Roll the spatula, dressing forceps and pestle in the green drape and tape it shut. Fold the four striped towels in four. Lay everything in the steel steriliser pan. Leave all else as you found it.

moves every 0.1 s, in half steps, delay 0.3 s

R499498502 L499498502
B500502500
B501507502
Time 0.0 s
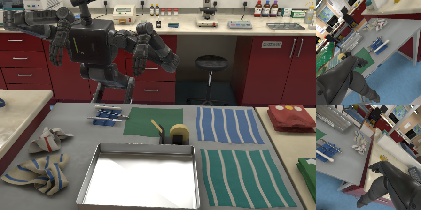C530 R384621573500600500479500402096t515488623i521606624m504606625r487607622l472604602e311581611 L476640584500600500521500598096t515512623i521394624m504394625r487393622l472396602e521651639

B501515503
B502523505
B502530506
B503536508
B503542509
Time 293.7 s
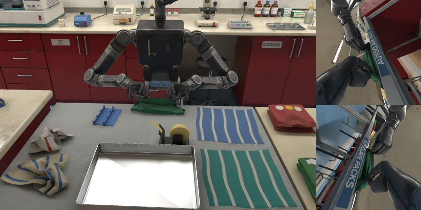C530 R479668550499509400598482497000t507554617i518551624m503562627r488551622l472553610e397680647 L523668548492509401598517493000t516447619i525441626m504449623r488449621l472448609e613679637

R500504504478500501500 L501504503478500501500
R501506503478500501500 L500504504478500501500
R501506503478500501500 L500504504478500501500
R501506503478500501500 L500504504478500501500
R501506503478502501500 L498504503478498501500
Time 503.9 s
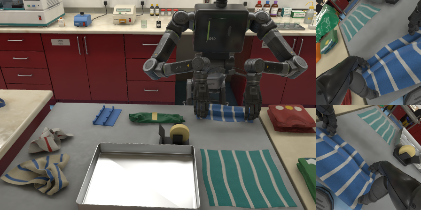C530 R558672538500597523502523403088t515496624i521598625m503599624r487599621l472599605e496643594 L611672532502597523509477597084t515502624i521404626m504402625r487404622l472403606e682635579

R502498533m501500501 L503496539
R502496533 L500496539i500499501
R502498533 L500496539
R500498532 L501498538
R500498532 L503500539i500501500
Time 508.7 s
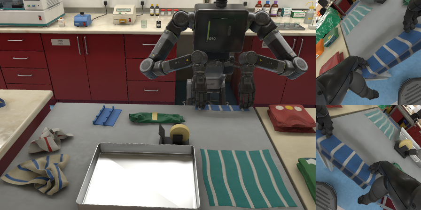C530 R559672559499598519503519402086t515496624i521598625m504594626r487599621l472599605e491647605 L611673557502598518509481598082t515502624i521405625m504406625r487404622l472403606e688640589

R497508485i499500500m500508500 L500508484
R498508483m500508500 L500508484
R498508483m500508500 L500508484m500494500
R500508484m500508500 L500508484
R497508485 L500508484m500493500
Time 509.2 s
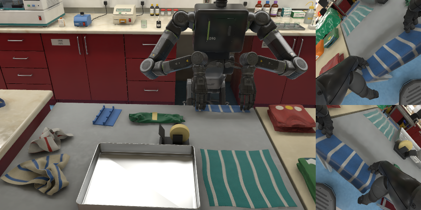C530 R559672555499598518503518402087t515496624i521598625m504596625r487599621l472599605e492647604 L611673553502598518509482598082t515502624i521404626m504406625r487404622l472403606e688640588

R497508485 L500508484
R497508485i501499500 L500508484
R499508486m500507501 L499508486
hold
Ri500501500 L500506496i500499499
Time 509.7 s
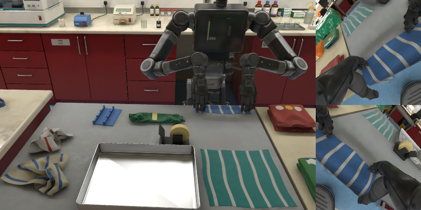C530 R559672552499598518503518402088t515496624i521598625m504598625r487599621l472599605e492646602 L611673550502598518509482598083t515502624i521404626m504404625r487404622l472403606e687639587

hold
Lm500494501
Rm500506500
Li500501501
Rm500505500
hold
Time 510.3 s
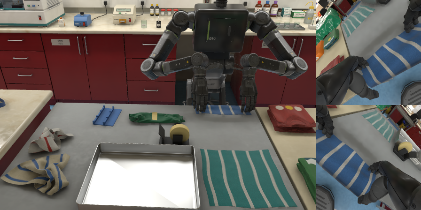C530 R559672551499598518503518402088t515496624i521598625m504599625r487599621l472599605e493646602 L611673549502598518509482598084t515502624i521403625m504404625r487404622l472403606e687639586

R499508497
R500508488 L500506488
R499508478 L500506477
R497510468 L497508468m500494500
R497510466m500504500 L498510467
R497510468505500499500 L498510467m501495500
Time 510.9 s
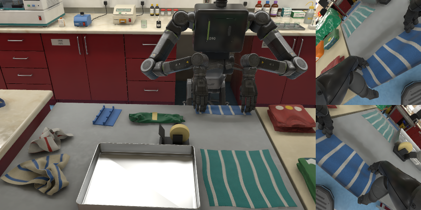C530 R559672550499598518503518402088t515496624i521598625m504599625r487599621l472599605e493646601 L611672548502598518509482598083t515502624i521404626m504403626r487404622l472403606e686639586

R497512468m500505501 L500510468
R497512468 L500510468
R497512468 L500510468i500499500m500494500
R497512468 L497512468m499494500
R497512468m500508500 L497512468
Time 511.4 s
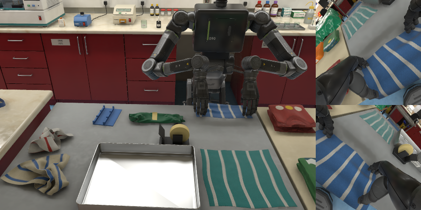C530 R558672542499598518503518402087t515496624i521598625m504596625r487599621l472599605e495645598 L611673539502598518509482598083t515502624i521405626m505404625r487404622l472403606e684638583

R497514468m500509500 L500512468505500499500i500499499
R498514467 L501512466
R497514466m500509500 L501512466
R497514468 L498512467
R497514468i499500500 L500512468i500499500m499494501
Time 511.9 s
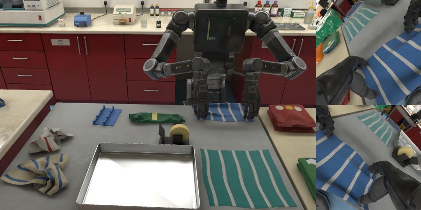C530 R558672535499598518503518402087t515496624i521598625m504597625r487599621l472599605e497644595 L610673533502598518509482598083t515502624i521405625m504404625r487404622l472403606e682637582

R497514468507500500500m500509501 L500512468
R496514467 L500512468
R496514467 L498512467
R496514467 L498514467
R497514468i501501500 L500514468t500501500i500499500m500493501r500499500
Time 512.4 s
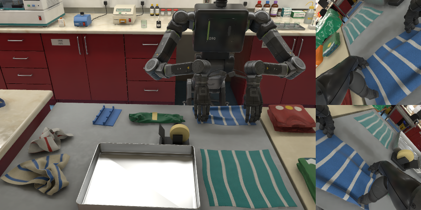C530 R558672527499598519503519402087t515496624i520598625m504598625r487599621l472599605e500642591 L610673524502598518509482598083t515502624i521404625m504405625r487404622l472403606e679635578

R499516478503502499500 L500514479502500501500m500492501
R499516490498500499500t500499500m501510500 L501514491499500502500i500498500
R498514499497500498500 L502514501497498501500t500501500m500491501l500499500
R498512503497500498500t500499500r500501500l500501500 L501512505496498500500m500491501r500499500
R498512503496500500500 L501512505496500500500t500501500m500490500l500499499
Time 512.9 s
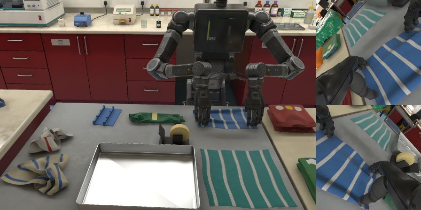C530 R558672521499598517502517402088t515496624i521599625m504598626r487599621l472599605e502641589 L610673519502599517510483598084t515503624i521403625m504405625r487403622l472403606e677635577

R499512502496500500500t500499500i500501500r500501500 L502512504495500501500t500501500i500499500m500491500r500498500l500498499
R499510502496500500500m500503500 L502510504495500501500t500501500l500497499
R498510503494500499500m500502500r500501500 L501510505493500500500t500502500i500499500m500495500r500498500l500496498
R498508503494500499500m499500500 L501508505493500500500m500497500
R498508503493500500500l500501500 L500508504493500500500i500499500r500498500l500498499
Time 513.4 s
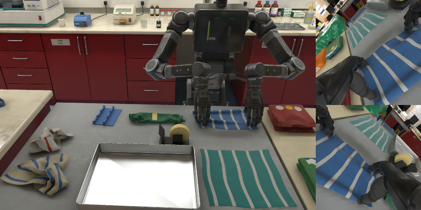C530 R558673521500600510503510401094t515494624i521600625m505605625r487600622l472600605e500643591 L610673519501600509509491599091t515505624i521401625m504396625r487401622l472404606e679636579

R500508504493500500500m499498500 L500508504493500500500t500501500m499500500
R500508504491500499500m499497500 L501506505493500500500m499502500
R500506504494500499500m500497500 L501504505495500501500m500503500
Rm500496500 L501504503m500504500
R499504502 Lm500504500
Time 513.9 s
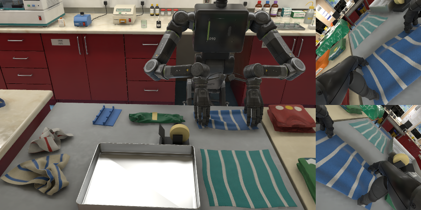C530 R558674522500600502503502400095t515493624i521600625m504605625r487601622l472599605e498644594 L610675520501600501509499600095t515507624i521400625m504394625r487399622l472399604e681638581

R499506502m500496501 L501506503
Lm500502500
Rm500496501 Lm500502500
Lt501499501
Lm500502501
Rt500499500i499500500m500496501
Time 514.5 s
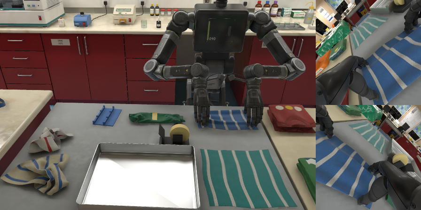C530 R558675522500600499503499400093t515493624i521600625m504603625r487601622l472599605e497645596 L610675520500600500509500600094t515507624i521400625m504398625r487399622l472399604e682638582

Rm500495501
hold
Rt501500500l500501499 Lm501502500
R499504502 L501504503
R499498502i501500500 L501496503
R499490502m500496501 L501490503
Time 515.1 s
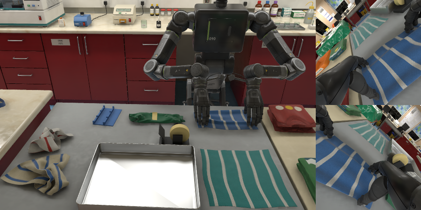C530 R558675522500600499503499400093t515492624i520601625m504601625r487601622l472599605e497645596 L610675520500600500509500600093t515507625i521400625m504399625r487399622l472399604e682638582

R499484502t500501500 L499484502m499500500
R500478500m500499500 L499478502m499499500
R502478501m500503499 L499476502
R501480503m500503499 L499478502t500501500m500499500
R502484501500496500500i500499500 L501484503
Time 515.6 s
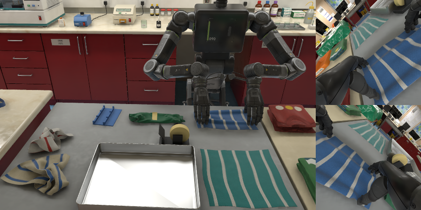C530 R557673522500600500503500400091t516493624i521600625m504597626r487601622l473597606e497645596 L610673520500600500509500600091t515506625i521400625m504401625r487399622l472399604e682638582

R503486502500490500500t499501500m500499500r500499500l500502499 L501486505t499500500r500501500
R506486501500484500500i500499500m500499500 L502484508500502500500t500499500
R508482502500478500500t500502500r500497500l500501500 L504480509497502501500t499500500i500501501l500501500
R511478502498474499500t500507501i500497500m500498500 L505474512t500500499
R512476503498470499500t500503500i500496500m500496500r500497500l499500500 L507472516497502501500t500499500i500502500
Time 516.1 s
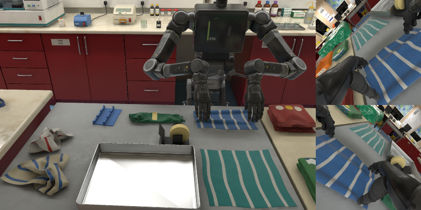C530 R558669522500600501507501400090t515494624i521599625m504599625r487600622l473597606e497643594 L610669520500600500509500600092t515507625i521400625m504400625r487399622l472399604e682637581

R514478504498470499500t500507501i500496501m500497500 L507470516t500495501i500504500m500501500
R515480502500470500500t500499500i500499500l500501500 L510472515497502501500t500499500i500499500m501500500r500501500l500500501
R515484502500470500500t500503500i500498500m500499500r500498500l500498501 L507472516497502501500i500499500m500501500l501502502
R515486502500468500500t500511500i500494500m500496500r500496500l500496502 L509476517498502499500t500501500i500501500l500501501
R515488502498468499500t500501499i500498499l500498501 L509476517498502499500t500496501i500504500m500502500
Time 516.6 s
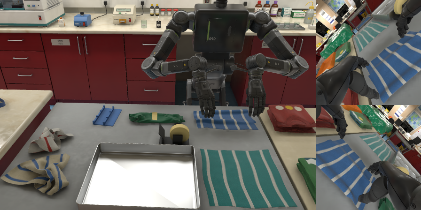C530 R561664522500600500530500405080t515501625i521595626m504596625r487597622l472597606e495640593 L612663523499600498511502599087t515504625i521403626m504400625r487400622l472400604e684635581

R517492503499468497500t500502500i500499500m500498500r500497500l500498501 L511478518497502501500t500499500i500499500m500500499r500501500
R517496503501470498500t500496500m500498500 L510480519497502501500t500496500i500500501m500501500
R517498503500470500500t500499500i500499500m500499500r500497500l500497501 L510482519497502501500t500503499i500499500r500502500
R518498501500468500500t500505500i500496500m500499500r500498500 L511484520496502500500t500499501i500503500m500502501
R520500502500468500500t500502500i500498500m500497500r500497500l500498501 L511484520t500502499i500498499m500501500r500500499l500501500
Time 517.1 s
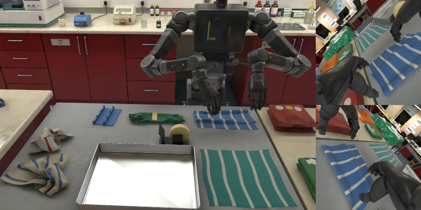C530 R565662522501600500556500417073t515504625i521592626m504592625r487592621l472594608e494637590 L614657527499600495513505599086t515502625i521402626m504401625r487401622l472401605e688633583

R520498502499468497500t500505500i500497500 L513484521497502501500t500499500r500501500
R520498502499470497500t500499500i500499500m500499500l500498501 L513484521497502501500t500494501i500501501m500501500e521488508
R518500501500470500500t500501500i500499500m500499500r500498500 L514484524t500501500i500501500l500499500
R521502500500470500500t500509500i500495500m500496500r500497500l501497500 L514484524498502499500t500496500i500503500m500502500l500500501
R522504501500468500500t500501500i500498500 L514486524497502501500t500504499i500498499m500501500
